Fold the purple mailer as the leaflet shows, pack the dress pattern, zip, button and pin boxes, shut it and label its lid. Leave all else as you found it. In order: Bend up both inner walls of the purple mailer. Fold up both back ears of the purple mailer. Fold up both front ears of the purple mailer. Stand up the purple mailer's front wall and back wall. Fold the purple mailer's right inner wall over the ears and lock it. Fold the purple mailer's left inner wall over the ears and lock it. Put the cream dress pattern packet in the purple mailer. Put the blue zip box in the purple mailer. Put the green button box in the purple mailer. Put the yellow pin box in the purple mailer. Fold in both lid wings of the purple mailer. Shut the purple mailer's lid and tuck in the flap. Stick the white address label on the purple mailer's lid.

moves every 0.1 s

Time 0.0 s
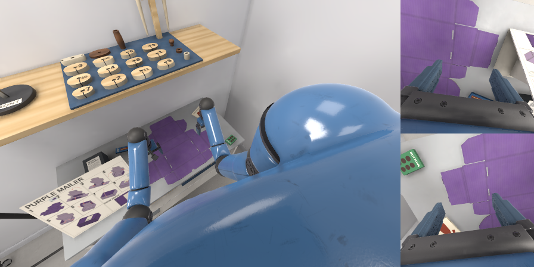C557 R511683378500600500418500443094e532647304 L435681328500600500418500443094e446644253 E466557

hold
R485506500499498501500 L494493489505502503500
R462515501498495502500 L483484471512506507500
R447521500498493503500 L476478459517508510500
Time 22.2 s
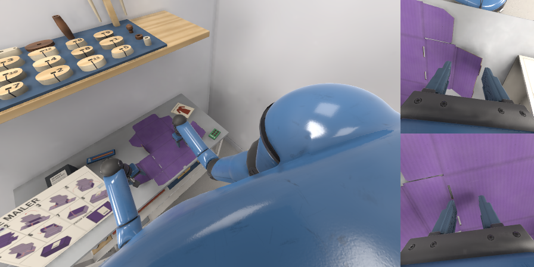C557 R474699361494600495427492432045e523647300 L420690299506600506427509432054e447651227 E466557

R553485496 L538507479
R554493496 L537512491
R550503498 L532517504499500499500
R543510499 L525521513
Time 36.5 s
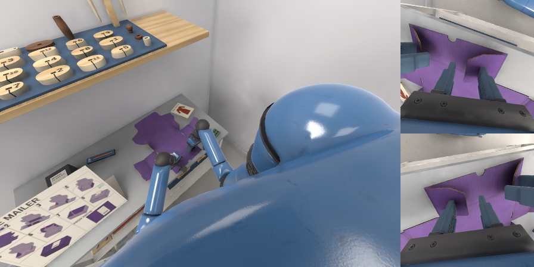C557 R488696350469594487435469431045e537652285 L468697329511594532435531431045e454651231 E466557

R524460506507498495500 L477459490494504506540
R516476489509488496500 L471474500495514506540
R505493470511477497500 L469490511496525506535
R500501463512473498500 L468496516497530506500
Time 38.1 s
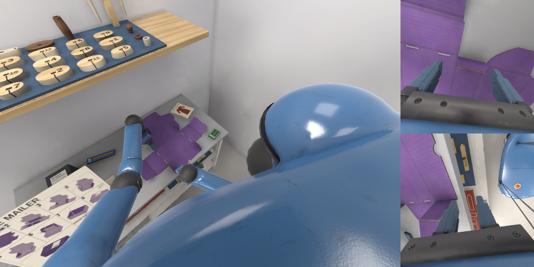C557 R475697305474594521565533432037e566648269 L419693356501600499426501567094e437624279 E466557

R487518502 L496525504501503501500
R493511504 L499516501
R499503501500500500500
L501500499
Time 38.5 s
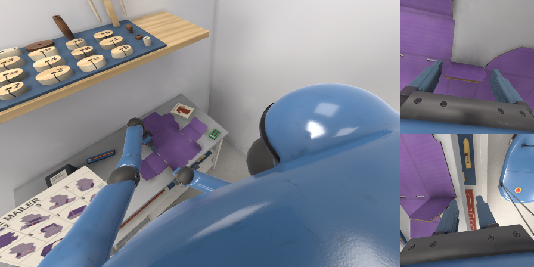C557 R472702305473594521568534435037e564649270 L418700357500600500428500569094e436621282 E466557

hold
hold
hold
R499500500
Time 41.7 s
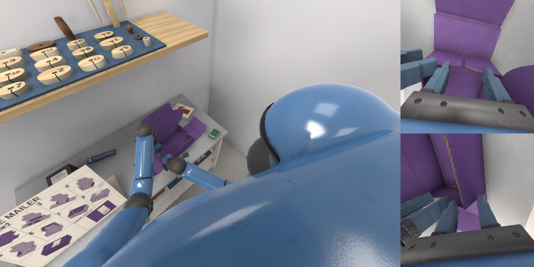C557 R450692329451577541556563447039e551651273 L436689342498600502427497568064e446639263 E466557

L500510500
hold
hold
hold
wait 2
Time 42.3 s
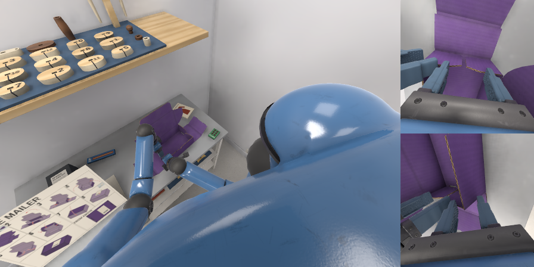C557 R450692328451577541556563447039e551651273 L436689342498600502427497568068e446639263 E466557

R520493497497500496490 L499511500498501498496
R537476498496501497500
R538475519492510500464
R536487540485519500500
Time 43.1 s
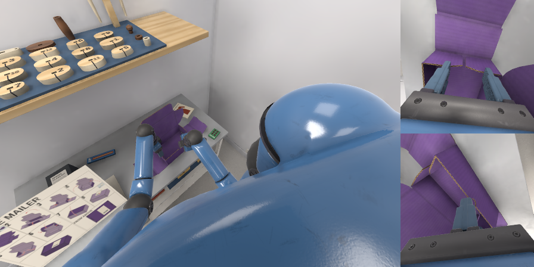C557 R477682353465589528525538411000e542652275 L437689341499600502427498568064e446639262 E466557

R533497555481525501500
R532497554481525501500
R532499553482525500500
R533503551482525500500
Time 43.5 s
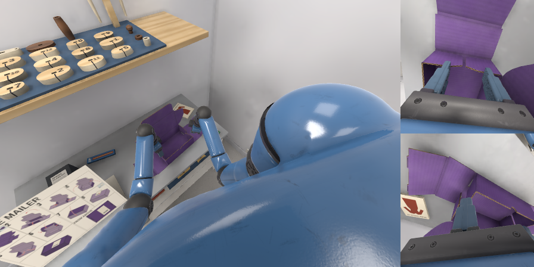C557 R491681376472595513488510401000e533650297 L437689341499600501427498568064e446639262 E466557

R535509548482525501500
R537515547482525501500
R537517545482524501500
R534518543483523501500
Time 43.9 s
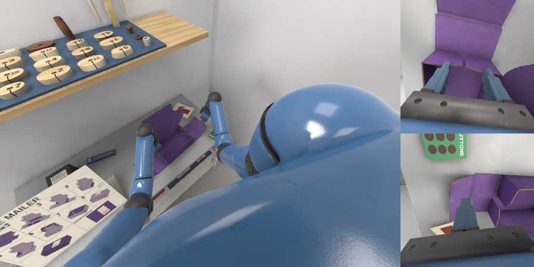C557 R508686397471596496453483414000e534641321 L437689341498600501427498568064e446639262 E466557

R524525534486519500500
R511533523490514500500
R497539509494508500500
R487539497
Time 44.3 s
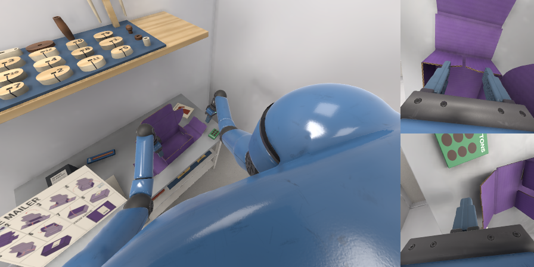C557 R514699407468594486435468431000e537630336 L437689341498600501427498568064e446639262 E466557

R482526489
R482510485
R483502484
R482501484
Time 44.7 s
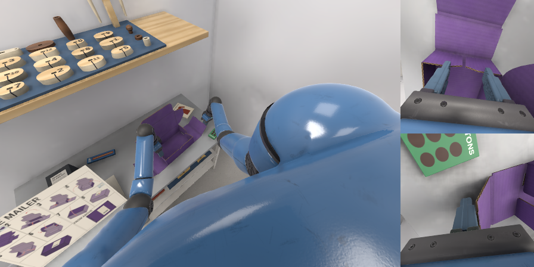C557 R507705400469594487435469431000e534635330 L437689342499600501427498568064e446639263 E466557

R482500484500500500500
R483498485500500500514
R487490489500500501500
R491481495501501501532
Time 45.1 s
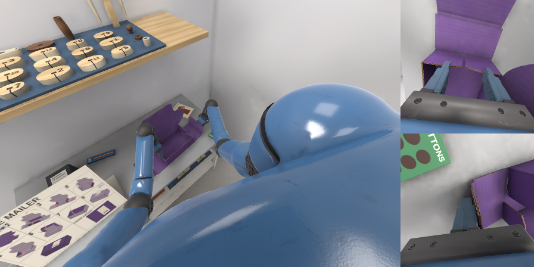C557 R501702394468594488435469431000e532640323 L437689342499600501427498568064e446639263 E466557

R488479500501501502500
R481480504502501504540
R473483509501501506535
R469487513500502507500
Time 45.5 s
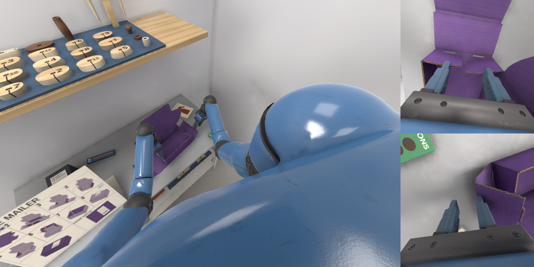C557 R494692395463593491436468431042e531640322 L436689342499600501427498568063e446639263 E466557

R470489511500502507500
R475490505500502507500
R480492496500502506500
R483494489500502506500
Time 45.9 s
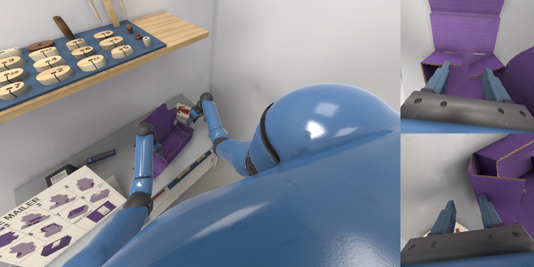C557 R484687396454588492437461432048e529639323 L437689342499600501427499568064e446639263 E466557

R483497486500502505500
R483500485499501503508
R482502484
R481502484501501501520
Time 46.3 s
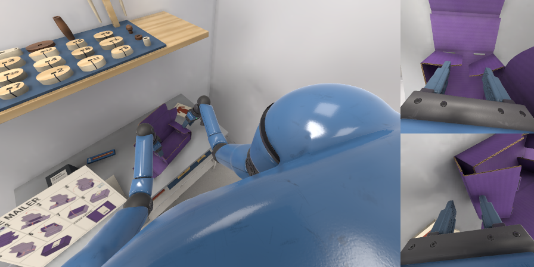C557 R477686389450586492438458433048e528642318 L436690342499600501427499568064e446639263 E466557

R479502485501502502500
R478502487502502502500
R481505490504501500500
R487507495507502499496
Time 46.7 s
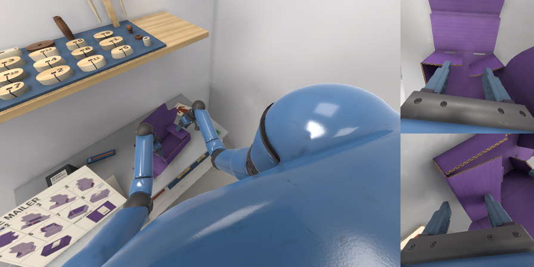C557 R469687383448585496438459433068e527645311 L436689342499600501427499568064e446639263 E466557

R493512498512503497500
R496516499517503496488
R499517499520502495500
R501518500520502494488
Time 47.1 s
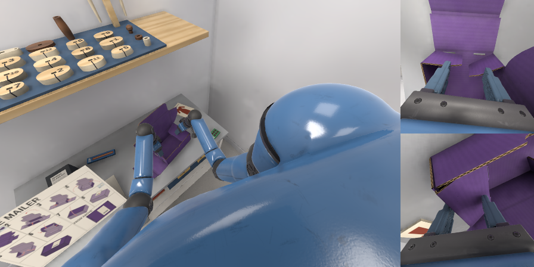C557 R467692382453586519433479428056e529649299 L437689342499600501427499568064e446639263 E466557

R503523502518501491500
R506527503516500489490
R506519503510500493481
R503512501502500497490 L500510498
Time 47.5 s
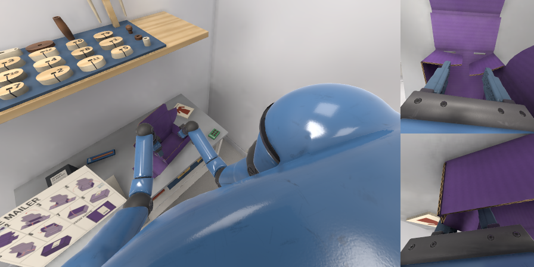C557 R469699383463584539432505427035e531650292 L436689342499600500427499568064e446639263 E466557

R503508503500501499490
R505507505500501499490
R507505508500501499490
R509503510500501499468
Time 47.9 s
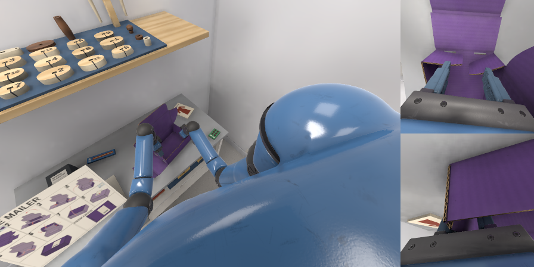C557 R471701385463584539432504427033e532650293 L437689342500600501427499568064e446639263 E466557

R507502508
R504500506
hold
hold
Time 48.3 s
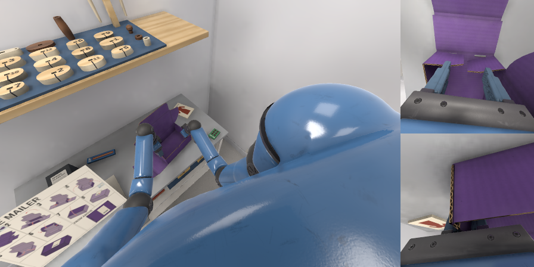C557 R472701385462585537434503425017e532650293 L437689342499600501427499569063e446639263 E466557

hold
hold
hold
R502506506502504499506
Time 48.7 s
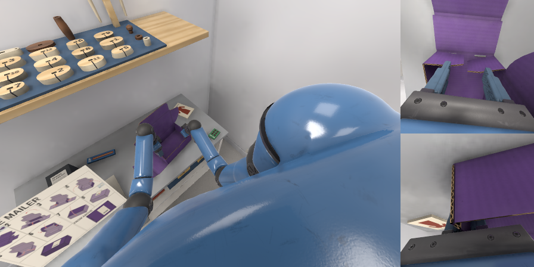C557 R472701385462585537434504425016e532650294 L437689342499600501427499569063e446639263 E466557

R502511506
R502514507504504497500
R503518507506504496500
R503520508506504495500
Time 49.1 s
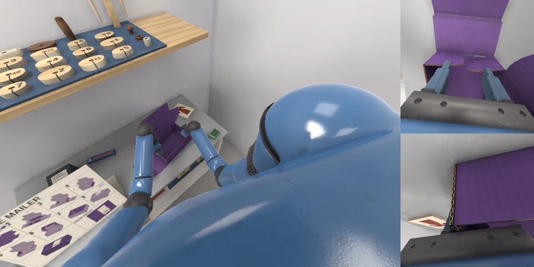C557 R472702387464584540435508425018e531650295 L436690343499600501427499568063e446639264 E466557

R503521507506504494510
R504520507505504495507
R501518505504503497500
hold
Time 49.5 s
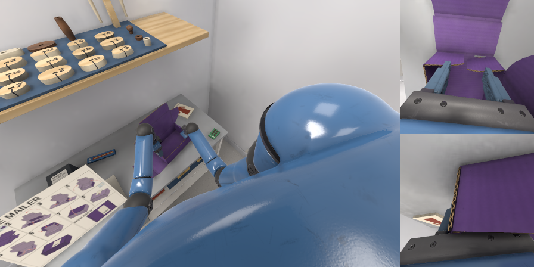C557 R473703388471584545434517427030e531650294 L436690343499600501427499568063e446639264 E466557

R500518504
hold
R500517505502502501496
R500514504500503503500
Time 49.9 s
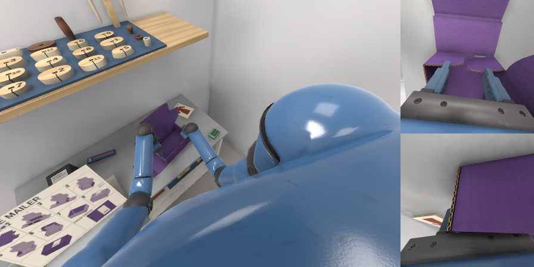C557 R473703388470585544434516426027e531650294 L436690343499600501427499568063e446639264 E466557

R499510504498503504500
R498505503497502506496
R497502503497502507500
R498501504498502505496
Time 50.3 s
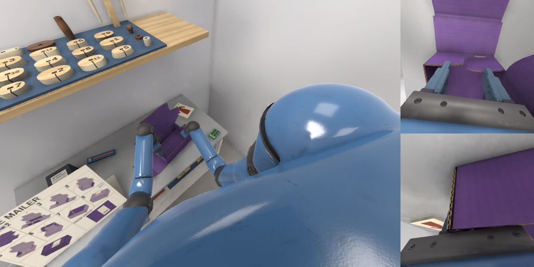C557 R473703386466586539432507427022e531650294 L436689342499600500427499568063e446639263 E466557

R499502504500501503500
R500502504501501502496
R500503504
R500503504501501501496 L500508500
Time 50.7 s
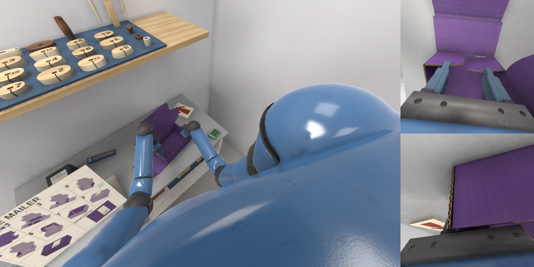C557 R472703386465585538432505427019e532650294 L437689342499600500427499568063e446639263 E466557

L501499499
L502488496499499499496
R500503504501501501506 L502480483501495498500
R501503501501500501506 L500479468502488497500
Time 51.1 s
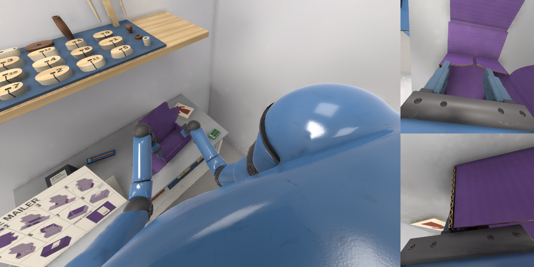C557 R473703386465585539432505427017e532650293 L438683335501600501423501564064e447641259 E466557

R506503497501501501506 L494488464502478496500
R512503494501501501506 L487497468502470494500
R515503493500501500506 L483503473502467493496
R516503493 L481506476503467493500
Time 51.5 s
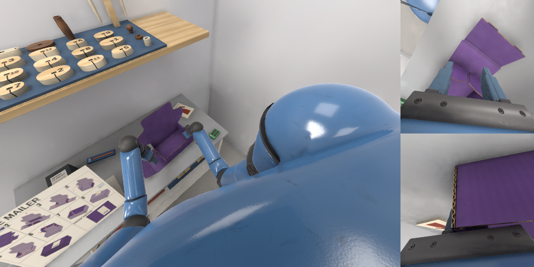C557 R478703384465585539431505428015e534651290 L432682322509599508403507524055e445647245 E466557

R516503493500500500506 L479509478503467494496
R515502493501501501500 L477512480503467494500
R513502493 L476514482503467494496
R509502495501500500506 L476514482503467493500
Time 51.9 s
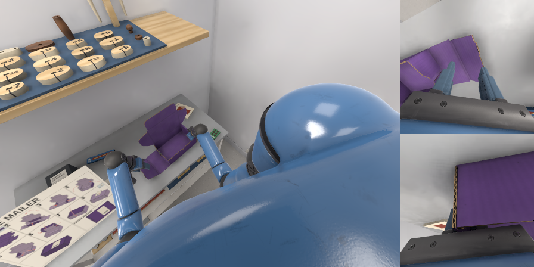C557 R483702380465585540430505429015e537652285 L421687313512598518405517474047e445650233 E466557

R505502498 L475513482503466493496
L476512483503467494500
L479511485503473495496
L484509488502480497500
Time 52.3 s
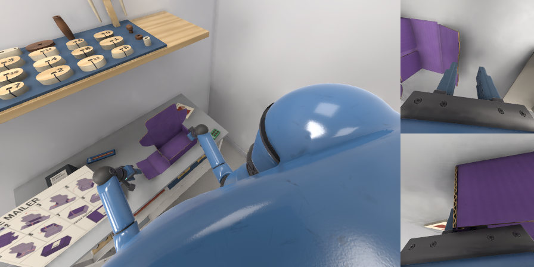C557 R484702380465585540430505429015e538652284 L412692305510595528428527436039e447652223 E466557

L492505494501488499496
L498501499
L500500500500500500496
hold
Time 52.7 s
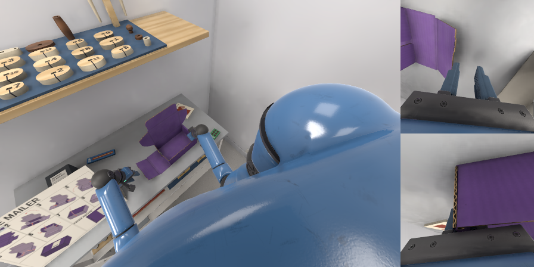C557 R484703380465585540430505429015e538652284 L410693304509595529433528431031e448652221 E466557

L500500500500500500496
hold
L500500500500500500496
hold
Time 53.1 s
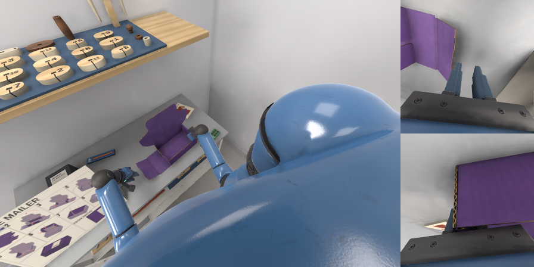C557 R484702380465585540430505429015e538652284 L410693304509595529433528431023e448652221 E466557

L501500501499501500496
hold
L500500500500500500496
hold
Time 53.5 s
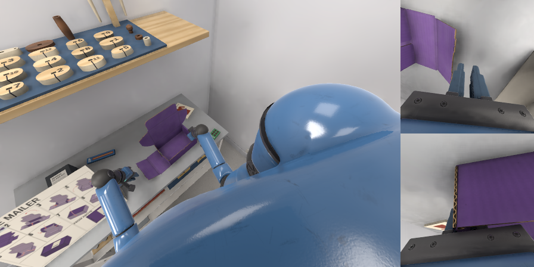C557 R484703380465585540430505429015e538652284 L410693304509595529433527431016e448652222 E466557

L500500500500500500496
hold
L500500500500500500497
hold
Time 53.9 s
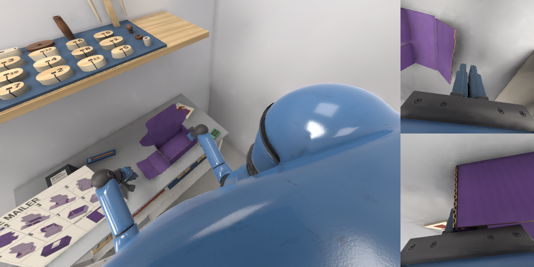C557 R484703380465585540430505429015e538652284 L410693304509595529433527431007e448652222 E466557

L500500500500500500497
hold
hold
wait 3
L503516506498501498500
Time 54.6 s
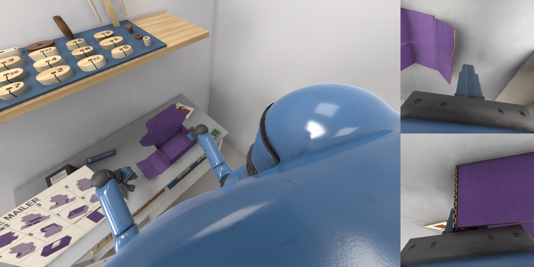C557 R484703380465585540430505429015e538652284 L410694304510595529433528431000e448652222 E466557

L506531512496502496500
L505531512496502496500
R501502501 L505523510497501497500
L510512512
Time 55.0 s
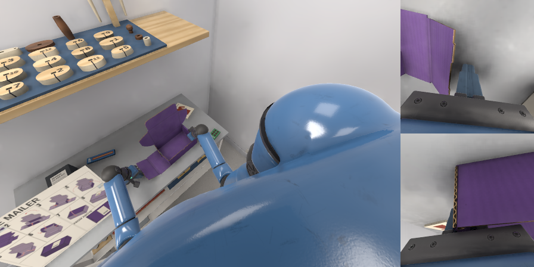C557 R484703380465585540430505429015e538652284 L413706309516596523433527431000e445651227 E466557

L516502516
L519498518
L519497518
L519496519
